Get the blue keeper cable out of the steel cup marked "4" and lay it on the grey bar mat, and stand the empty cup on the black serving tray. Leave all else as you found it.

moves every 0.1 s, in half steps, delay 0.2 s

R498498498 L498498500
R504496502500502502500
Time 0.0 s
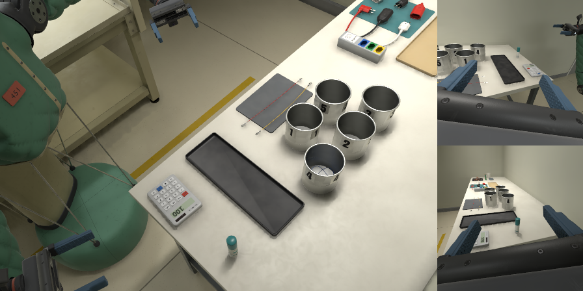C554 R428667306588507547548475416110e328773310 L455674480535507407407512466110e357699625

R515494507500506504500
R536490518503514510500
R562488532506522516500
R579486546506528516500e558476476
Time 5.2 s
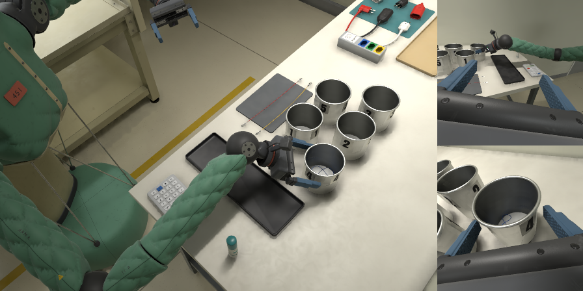C554 R551715379589545498498501400110e408716300 L455674480535507407407512466110e357698626

R512502497
R504498498
hold
hold
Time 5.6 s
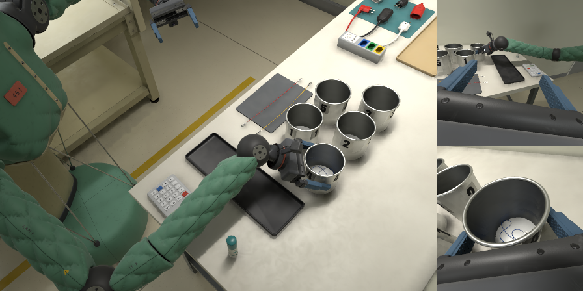C554 R556718379589545498498500400110e410715302 L455674480535507407407512466110e357698626

R498496500500500500478
hold
hold
hold
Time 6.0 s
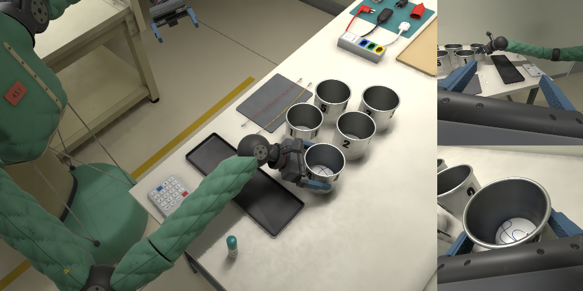C554 R556718379589545498498500400101e410715302 L455674480535507407407512466110e357698626

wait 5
R498496500
hold
hold
hold
R496486496500498498500
R493476495
R485462495500500498500
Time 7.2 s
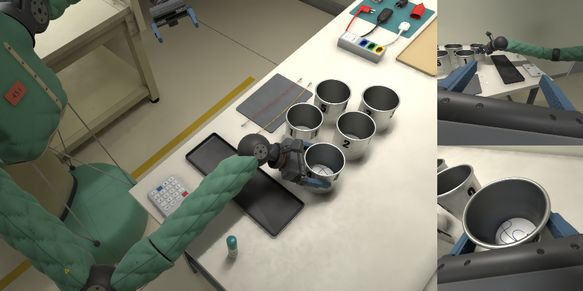C554 R555718379589545498498500400101e410715302 L455674480535507407407512466110e357698626

R478454498
R474460499e501486492
R478474498
R486490499
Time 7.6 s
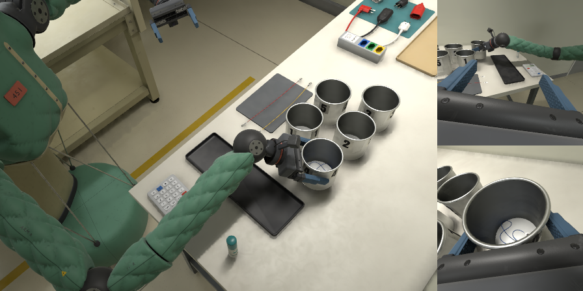C554 R552710379590544498498500400101e409712299 L455674480535507407407512466110e357698626

R494494499
hold
R498496498
R494496501
R482492504500496500500
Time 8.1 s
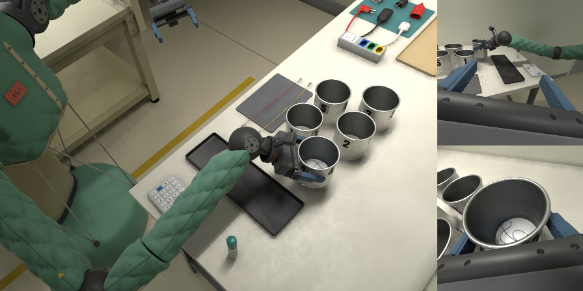C554 R551709379590544498498500400101e409712298 L455674480535507407407512466110e357698626

R465486512500490500500
R436478523500482500500
R413472535498474498500e470488461
R399470551487466495500e469478455
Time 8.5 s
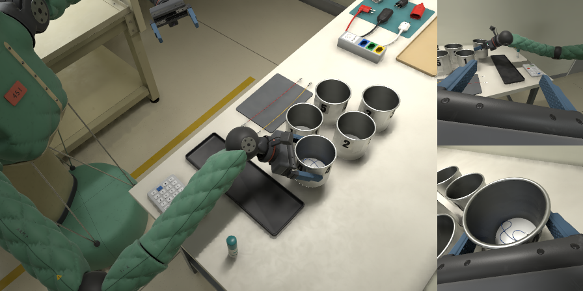C554 R546708381590544502503500400101e405712294 L455674480535507407407512466110e357698626

R396470563475460493500e476468458
R404476568463456490500e484462463
R420480564456454484500e493458473
R436486561452454479500e500456478
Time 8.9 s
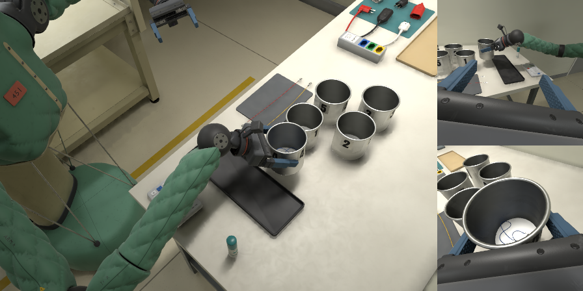C554 R526703392589543519526488404101e400706285 L455674480535507407407512466110e356698626

R449490555451456477500
R459490552449458475500
R465490552449460475500
R470492555449460471500
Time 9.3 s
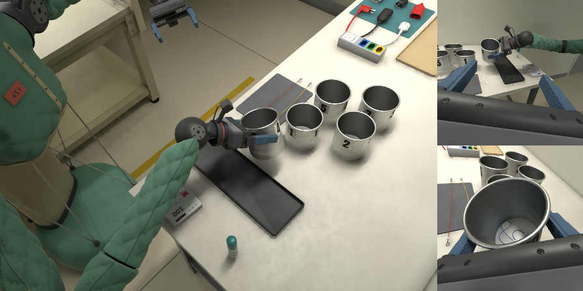C554 R514701404586539532549452427101e400697281 L455674480535507407407512466110e357698626

R474496557451462471500e525456506
R480500558451462469500e532454515
R486498562452462467500e536452520
R494502563452464465500
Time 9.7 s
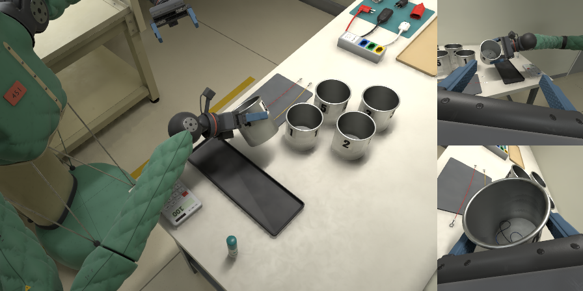C554 R508700416584535542551421465101e404687282 L455674480535507407407512466110e357698626

R500504562452464465500e537478530
R510506561454466465500e534512539
R517508567456464460500e533536547
R527510568456466458500e534548553
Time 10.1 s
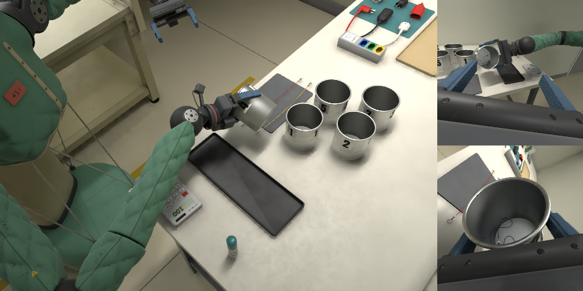C554 R508701429579531552533406506101e411683288 L455674480535507407407512466110e357698626

R535512565457468458500e534544555
R541514562457470456500e536538561
R544514560457470454500e537532563
R546512552457472452500e532530557
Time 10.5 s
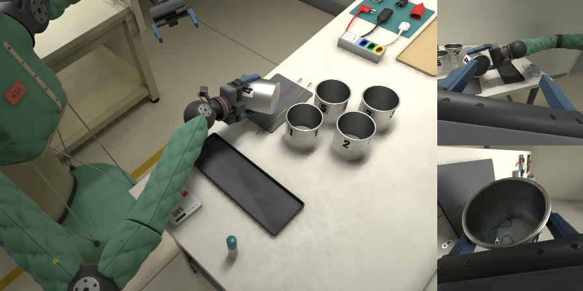C554 R515704443574527562500409540101e418691298 L455674480535507407407512466110e357698626

R545512544459474452500e528526553
R542510536459478450500e525524552
R537506530460480448500e521522546
R531506523458482446500e516524539
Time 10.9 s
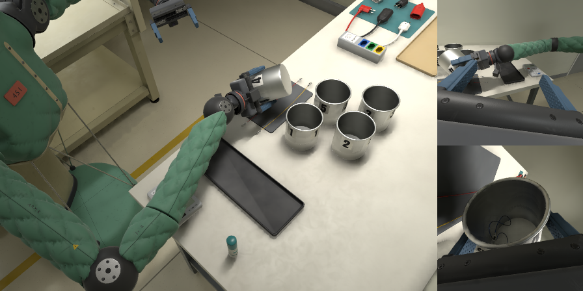C554 R525708454569523568462431562101e424696308 L455674480535507407407512466110e357698626

R522502516460484448500e509526531
R511500509461486450500e502532524
R502496504463488452500e496534517
R500494498472492463500e495532515
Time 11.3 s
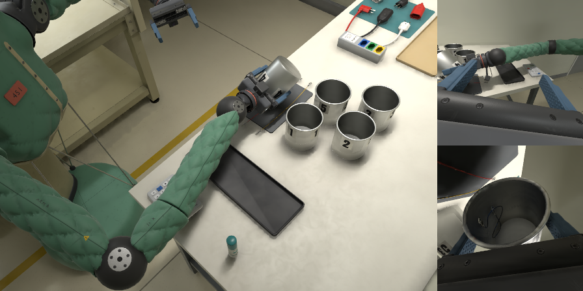C554 R531710459568518571434471570101e425701314 L455674480535507407407512466110e357698626

R498494496484496478500
R498494498493498489500
R498496498e501510510
Re501510510
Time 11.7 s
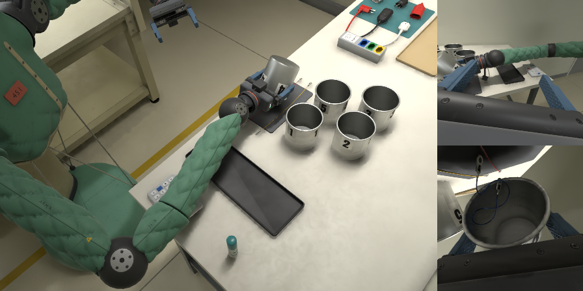C554 R531709459568515572427499569101e424704314 L455674480535507407407512466110e357698626

hold
hold
R501492506
R505488514e510506523
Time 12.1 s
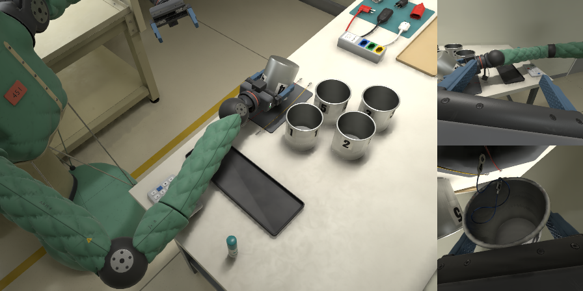C554 R531710459568515572427500569101e424706315 L455674480535507407407512466110e357698626

R513478527e516510537
R516470537502502500500e521514550
R514456539509502509500e523506552
R510450535518502522500e523498544
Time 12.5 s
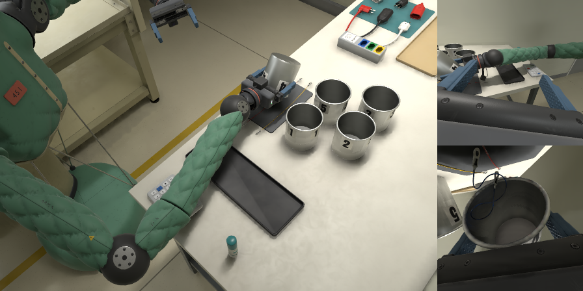C554 R533707463568515572427500569101e426707320 L455674480535507407407512466110e357698626

R500454518530504537500
R488464505537506546500
R481474490540506554500
R476478482540506554500
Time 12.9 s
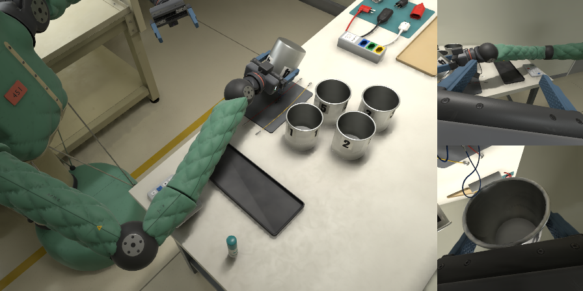C554 R535698469566518573433469568101e428708326 L455674480535507407407512466110e357698626

R469482473540508556500
R465484469538508554500
R460486462538508554500
R455488454538510554500
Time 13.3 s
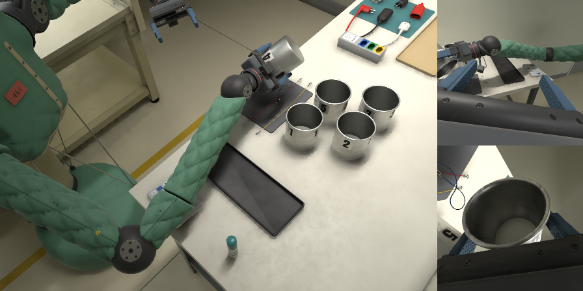C554 R530695465563522575454433558101e425714323 L455674480535507407407512466110e357698626

R452494443536512555500
R447494437536512557500
R445498433536512557500
R446502429534512557500
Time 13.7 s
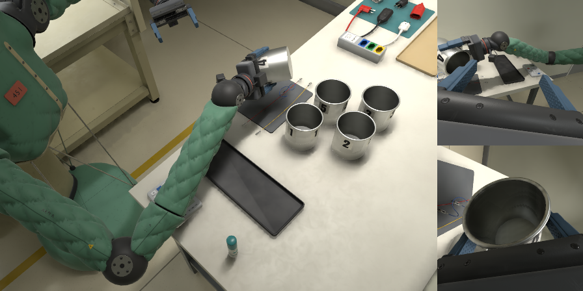C554 R521694455559527576490409539101e416722317 L455674480535507407407512466110e357698626

R444506421534514559500
R443506417532514559500
R445508415532516559500
R447510415530516557500
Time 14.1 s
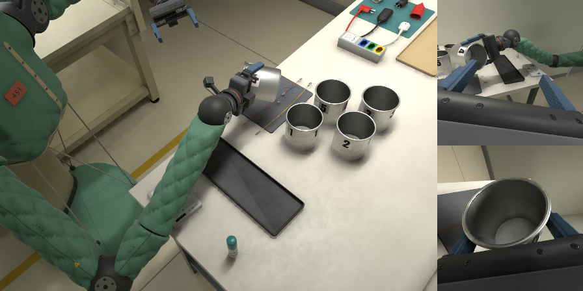C554 R510695441554531578533407515101e405729307 L455674480535507407407512466110e357698626

R449514415528516557500
R453516414528518557500
R457518414528520559500
R459520418528520559500
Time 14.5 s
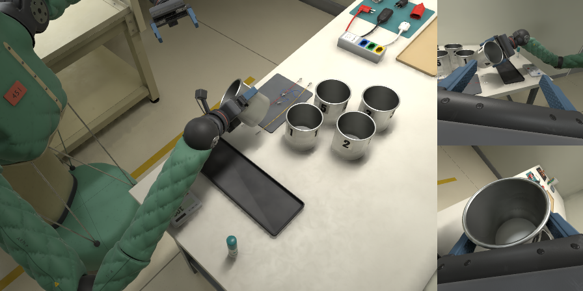C554 R499698423549536579569428490101e391732296 L455674480535507407407512466110e357698626

R464520421526520560500
R468522425524522560500
R475526428524522556500
R477534432521520552500
